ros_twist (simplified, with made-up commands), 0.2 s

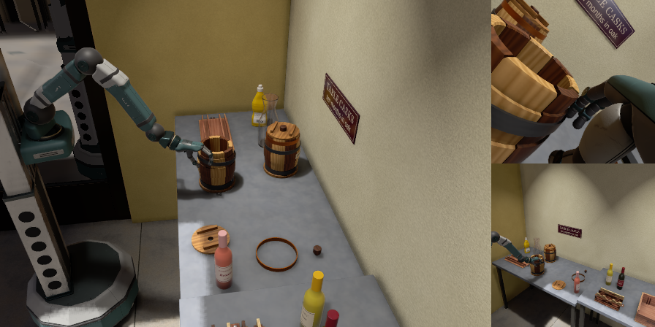R 646 -302 166, 36 -19 -91, 80 -44 41, 43, tips 15 19 124, 24 79 125, 6 74 125. Base. Camera 306 -1668 1169, 29 76 -58, 93 -36 1

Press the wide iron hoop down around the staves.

twist: {linear: {x: -0.001, y: -0.001, z: -0.015}, angular: {x: 0.00, y: 0.00, z: -0.02}}
gripper: {position: 0.039}
thumb: {thumb_x: 0.000, thumb_y: 0.000, thumb_z: 0.000}
index: {index_x: -0.004, index_y: -0.005, index_z: 0.001}
middle: {middle_x: 0.000, middle_y: 0.000, middle_z: 0.000}
cmd_vel: {linear: {x: 0.000, y: 0.000}, angular: {z: 0.00}}
